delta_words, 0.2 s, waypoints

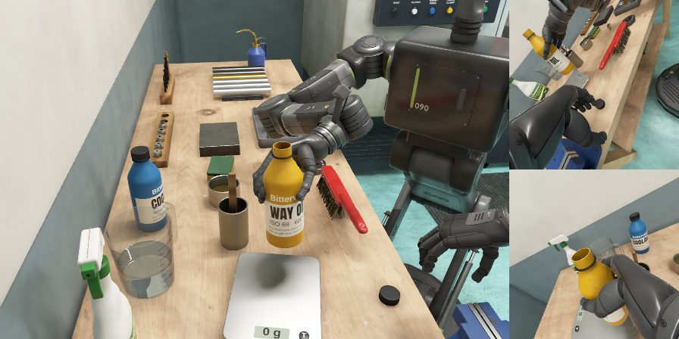R 48 439 618, -20 45 -87, -97 3 23, 52, tips 19 16 124, 19 83 125, 5 84 126, -13 88 122, -28 88 110. L 337 526 524, 0 100 0, 84 0 -55, 56, tips 15 -11 124, 21 -82 126, 3 -82 125, -12 -82 121, -28 -85 109. Camera 642, 0 53 85, 100 1 0

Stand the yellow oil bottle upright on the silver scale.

R left 8 down 23 near 48 tipaway 0 close 15t503554478i501480498m500475494r500492499l500500500 L right 0 tipaway 0 open 1t500500500i500500500m500500500l500500499
